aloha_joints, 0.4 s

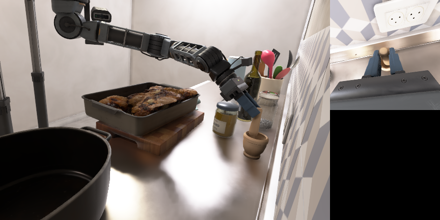R joints 8 82 89 73 134 47 -48, 903 -578 153, 52 -60 -61, -75 -67 2, 23. Torso joints 379. Camera 448 -1121 360, 27 90 -33, 96 -25 8
[0.146, 1.428, 1.547, 1.275, 2.337, 0.821, -0.843, 0.25, 0.379]

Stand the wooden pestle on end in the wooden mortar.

[0.183, 1.370, 1.564, 1.185, 2.375, 0.755, -0.827, 0.22, 0.380]
